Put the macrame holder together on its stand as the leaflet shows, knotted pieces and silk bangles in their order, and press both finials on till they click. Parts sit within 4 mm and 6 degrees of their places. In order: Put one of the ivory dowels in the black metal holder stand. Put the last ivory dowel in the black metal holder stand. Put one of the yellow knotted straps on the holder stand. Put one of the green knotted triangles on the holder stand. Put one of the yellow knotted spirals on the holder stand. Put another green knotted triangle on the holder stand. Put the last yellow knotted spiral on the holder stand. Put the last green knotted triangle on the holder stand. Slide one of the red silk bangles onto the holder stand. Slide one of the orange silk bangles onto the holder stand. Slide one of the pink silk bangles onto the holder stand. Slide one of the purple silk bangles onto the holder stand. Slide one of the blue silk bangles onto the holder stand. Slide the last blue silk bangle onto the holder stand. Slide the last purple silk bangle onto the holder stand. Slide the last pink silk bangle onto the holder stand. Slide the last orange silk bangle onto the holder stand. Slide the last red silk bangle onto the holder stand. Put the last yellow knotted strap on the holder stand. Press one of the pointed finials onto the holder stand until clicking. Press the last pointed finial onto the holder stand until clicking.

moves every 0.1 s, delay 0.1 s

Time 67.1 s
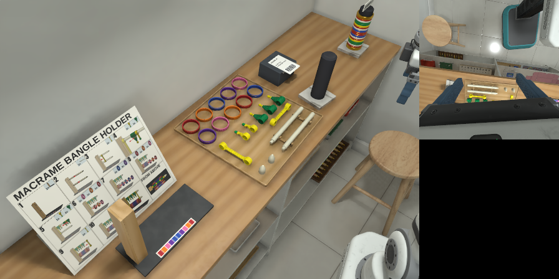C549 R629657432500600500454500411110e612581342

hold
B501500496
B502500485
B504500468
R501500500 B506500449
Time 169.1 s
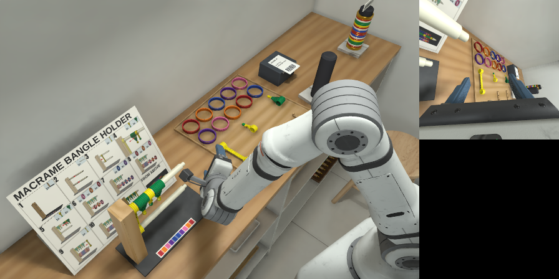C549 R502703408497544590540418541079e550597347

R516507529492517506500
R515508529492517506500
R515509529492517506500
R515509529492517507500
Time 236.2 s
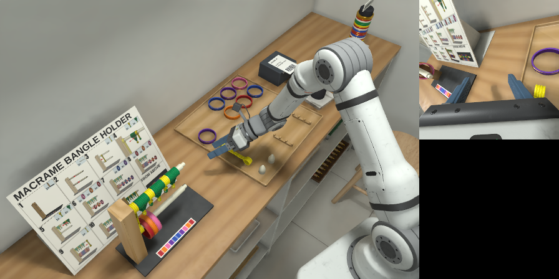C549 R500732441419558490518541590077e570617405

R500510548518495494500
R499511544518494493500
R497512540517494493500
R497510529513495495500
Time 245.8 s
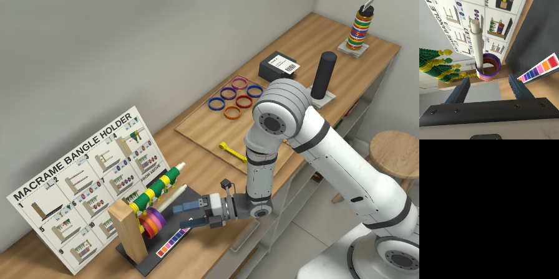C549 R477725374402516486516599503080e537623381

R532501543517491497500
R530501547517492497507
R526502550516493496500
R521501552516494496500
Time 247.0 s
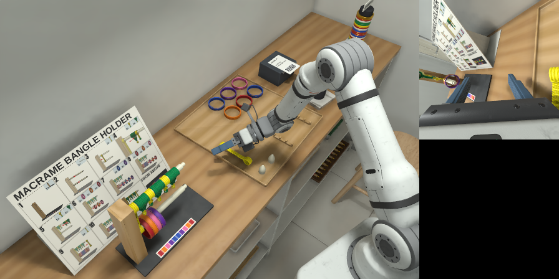C549 R503728437412543479518571568077e573620409

R507504557515496496500
R507505557515496496500
R506505558515497495500
R505505557515497495500
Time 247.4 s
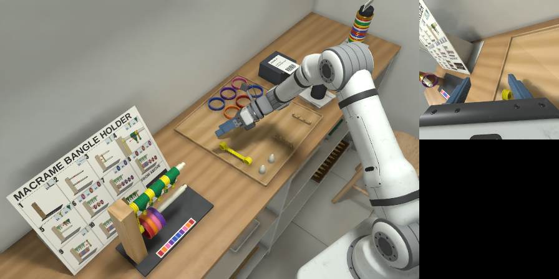C549 R506729461416552484517553583077e577626416

R505506557515496495500
R505508558516496495500
R503509557516496495500
R502510556517496494500
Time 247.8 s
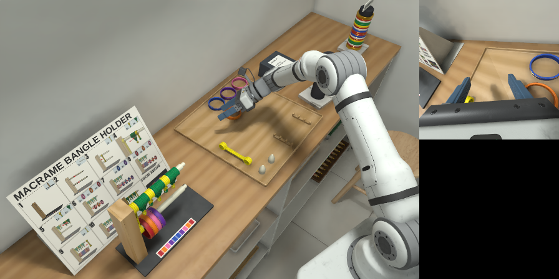C549 R509732485421561491515533593077e578637422

R501511552517495494500
R500512547517495494500
R498511534513497496500
R497508520509498497500
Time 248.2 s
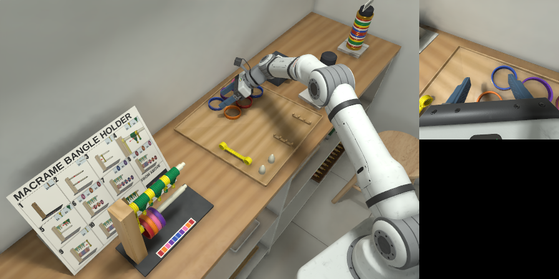C549 R510737507427569501509509599077e578653428

R498504509
hold
R500499500501500500500
hold
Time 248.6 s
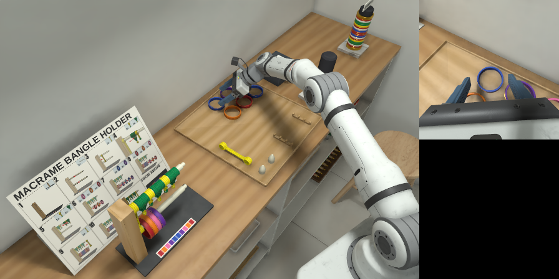C549 R509739513429571505508501600077e577659430

hold
R498504500
R495508501
R492514501
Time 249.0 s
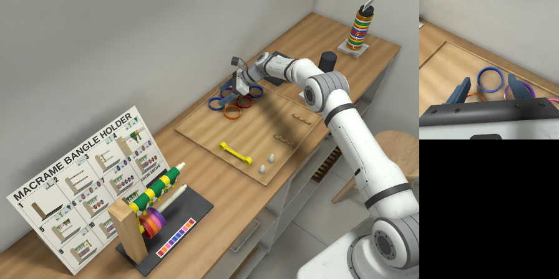C549 R509739513429571505507500600077e577658430

R490518501
R491518500
R492514500
R495509500
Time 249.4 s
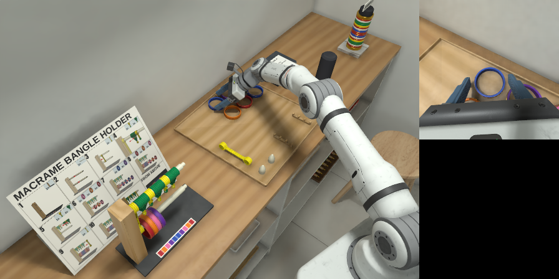C549 R505746514430571505507500600077e574666430

R497506500
hold
hold
hold
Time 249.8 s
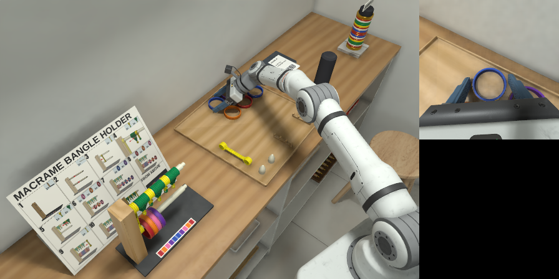C549 R504749514429571505507500600077e574669430

R500500500499500500460
R500500500499500500460
R500500500500500500460
R500499500501500500460
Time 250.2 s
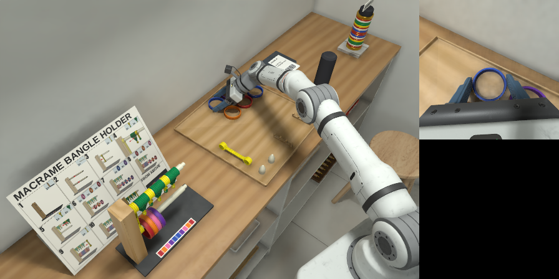C549 R504749514429571505507501600068e574670431

R500499500500500500490
R500500499500500500490
R501498500500500500490
R500493500
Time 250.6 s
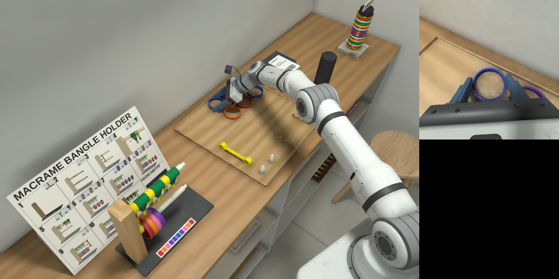C549 R504749514430571505507500600068e574669430

R500488500
R500483499
R500482499
R500484500
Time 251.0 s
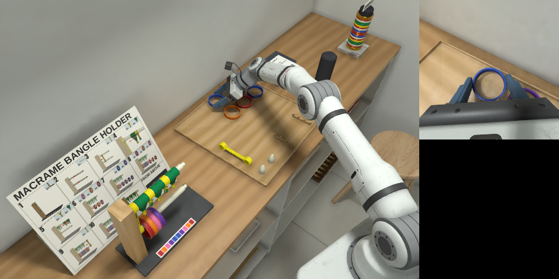C549 R504743514429571505508500600068e574666430

R500490500
hold
hold
hold
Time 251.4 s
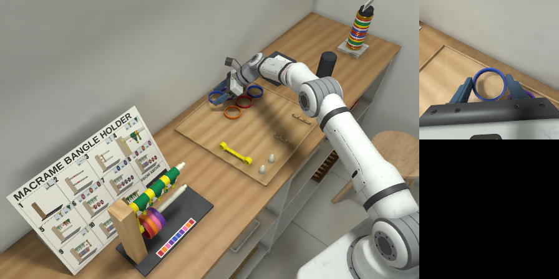C549 R504740514430571505507500600068e574663430

R499497494497501501500
R498493486493503503500
R497488475489504504500
R495486465485506505500
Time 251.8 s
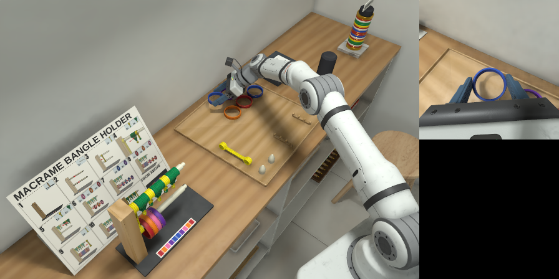C549 R503738510428569503510507599068e574660429

R494486458482506506500
R493488455482506506500
R493490454482506506500
R493491453481506506500
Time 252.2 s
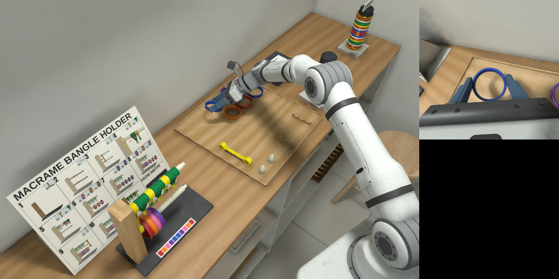C549 R500733493422562494518532593068e574646425

R493492451481506506500
R493493450481506506500
R492494450482507505500
R492494450482507505500
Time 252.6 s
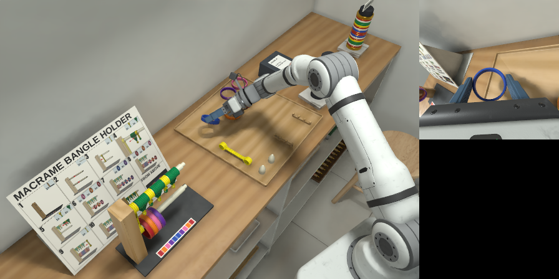C549 R497730472416552486522557579068e573635420

R492494449481506506500
R493495450481506506500
R492496450482506505500
R492496450482507505500
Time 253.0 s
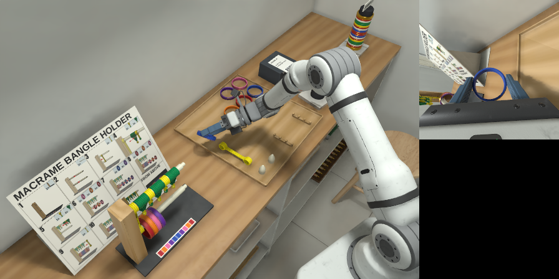C549 R493728451410541482524578558068e570628414

R492497450482507505500
R492497452482507505500
R491498453482506505500
R491499454481506506500
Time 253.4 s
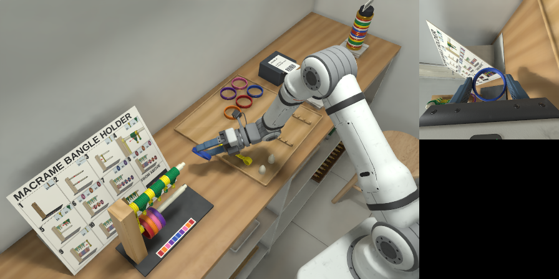C549 R490727431406529483523591533068e565624409

R491499456481507506500
R491499458482508505500
R489499460483507505500
R489500465483507505500
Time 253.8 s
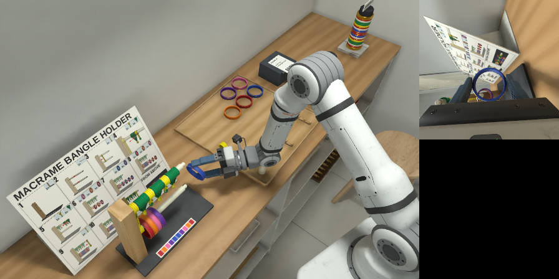C549 R486726412402518487517598506068e557625404

R490500474486506504500
R493499484491504503500
R497499492
hold
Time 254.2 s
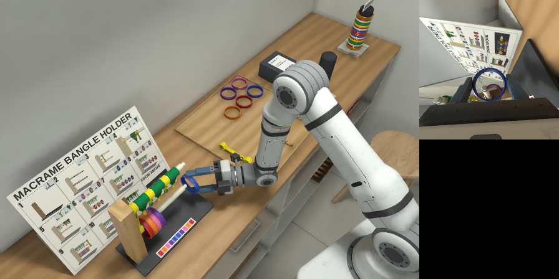C549 R482726403401510492511599488068e549627399

R500500500
hold
R499500499499500500500
R497500496
R493500491
R486500483
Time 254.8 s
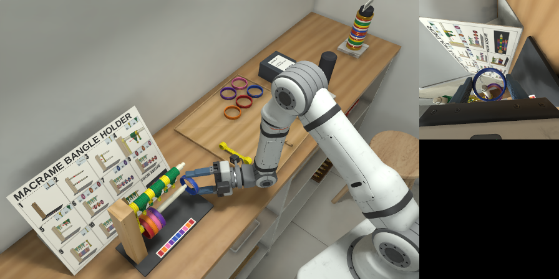C549 R481726402401510492511598487068e547628399

R478500474
R472500466
R469500462
R471500464
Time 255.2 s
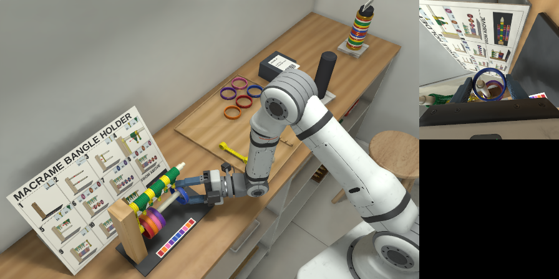C549 R473726392401510492511598487068e540628390

R475500469
R483502479
R490504488
R496503495
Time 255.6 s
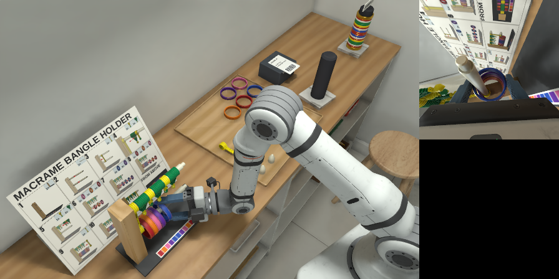C549 R462727379401510492511598487068e531628378

hold
hold
R500500500500500500514
R500500500500500500512
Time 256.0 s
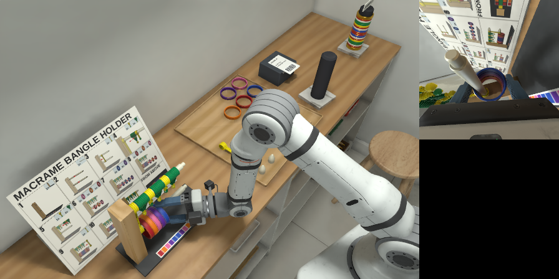C549 R461728378401510492511598487068e530629377

hold
hold
hold
hold
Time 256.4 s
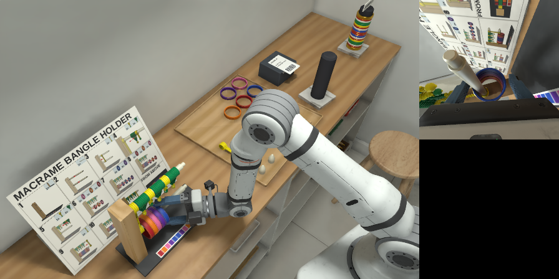C549 R461728378401510492511598487080e530629377

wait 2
R507498494
R517497489500500499500
R530495486501501497500
R539495490503501494500
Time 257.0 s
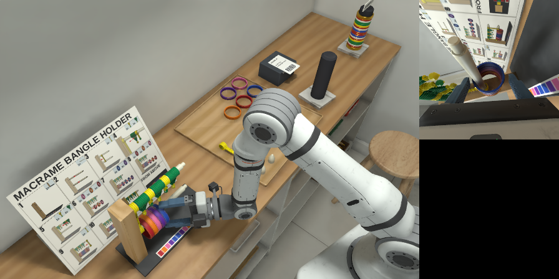C549 R466727375401511492512598487080e530628377

R543497505505502489500
R543500521507503486500
R542501533508504484500
R541501539508504484497
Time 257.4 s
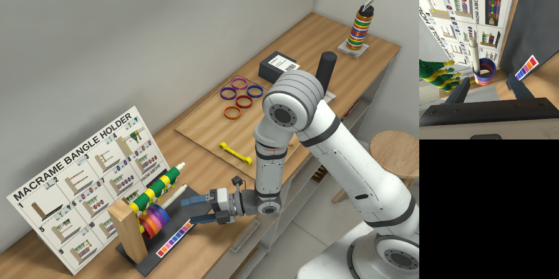C549 R483726379404528497528596494080e540618379

R538501545508504485507
R534502549508505485500
R529502552508505486500
R525502553507505486500
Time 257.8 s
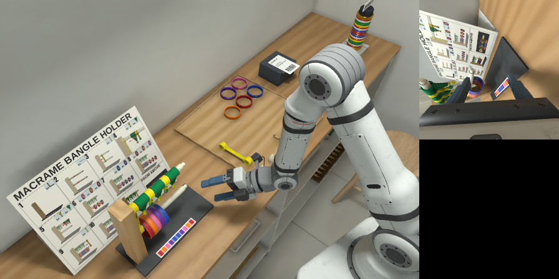C549 R499727398412547507548588502077e557607385

R523502555507506487500
R522501556507506487500
R521501556507505487500
R520500556507505488500
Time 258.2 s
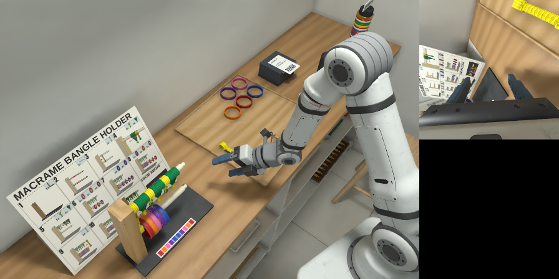C549 R509727420423561519563577506077e569602387

R519501556507505488500
R519502556506506488500
R519502556506506488500
R518502557507505488500
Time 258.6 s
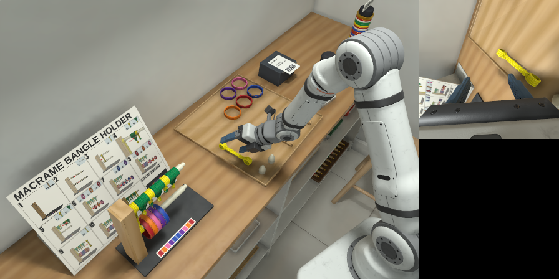C549 R516728441435570528575566507077e575602391

R517502557507505488500
R518503557507505488500
R518503556507506488500
R517503556507506488500
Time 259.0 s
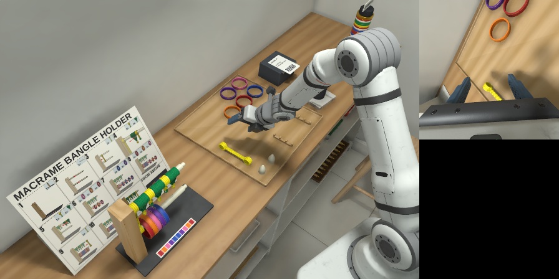C549 R526729468452578541587550507077e577605396

R517504556507505488500
R518505557507505488500
R518505557508506487500
R517505557508506487500
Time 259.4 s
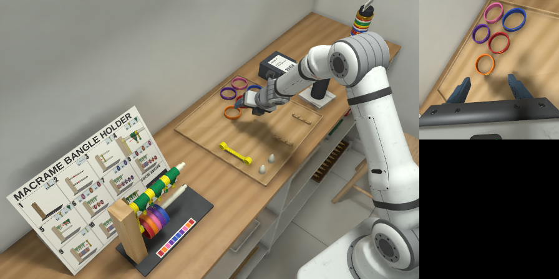C549 R534731491470580551594533504077e576612404

R516506558509506487500
R517507558509507487500
R516510556510507486500
R514511550510506487500
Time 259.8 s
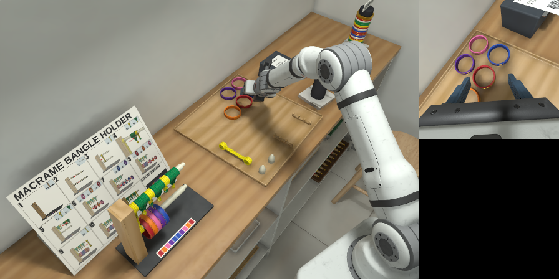C549 R542734514490577563599514498077e574624413

R510510538508505489500
R506508525506504493500
R501504511
R499502503501500499500
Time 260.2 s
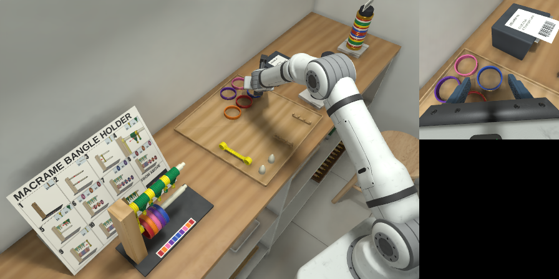C549 R546738528504572570600501492077e572637420

hold
hold
hold
hold
R500504502
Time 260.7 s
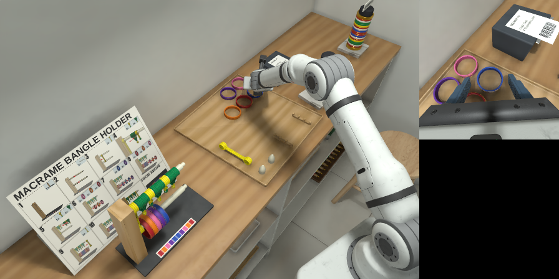C549 R546739529505571570600500492077e571638420

R500509504
R500515507
R500518510501500499500
R501518510
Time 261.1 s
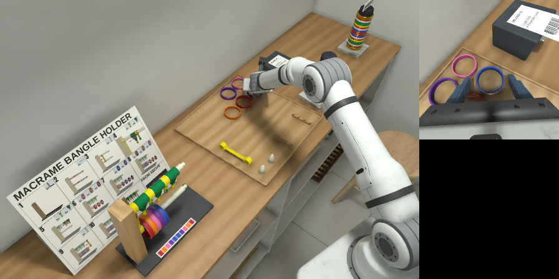C549 R546743531505571570600500492077e571642422

R501515508
R501509505
R500506503
hold
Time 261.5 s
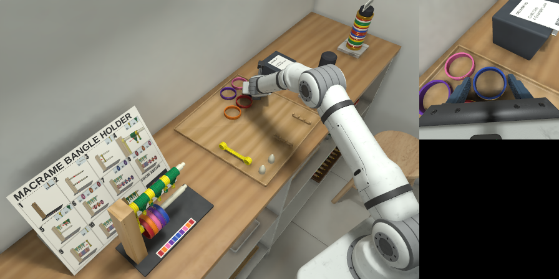C549 R546749534506570571600500492077e571649425

hold
hold
R501500499500500500460
R501500499500500500460
R500500500500500500460
